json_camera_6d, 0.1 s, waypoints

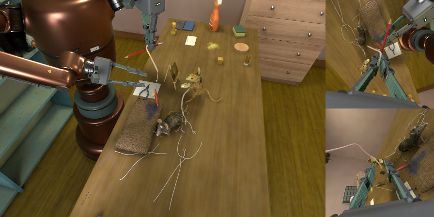R -88 -117 849, 95 17 27, -24 94 24, 30. L -43 -226 746, -1 65 76, -58 -62 53, 5. Camera 764, 1 -66 -75
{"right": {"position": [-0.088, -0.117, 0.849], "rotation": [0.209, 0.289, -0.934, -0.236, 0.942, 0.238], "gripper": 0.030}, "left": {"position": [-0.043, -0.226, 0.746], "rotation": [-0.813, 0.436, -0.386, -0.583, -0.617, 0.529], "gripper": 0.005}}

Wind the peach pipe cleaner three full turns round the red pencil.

{"right": {"position": [-0.101, -0.121, 0.884], "rotation": [0.103, 0.054, -0.993, -0.202, 0.979, 0.032], "gripper": 0.030}, "left": {"position": [-0.042, -0.226, 0.746], "rotation": [-0.810, 0.438, -0.389, -0.586, -0.615, 0.528], "gripper": 0.000}}
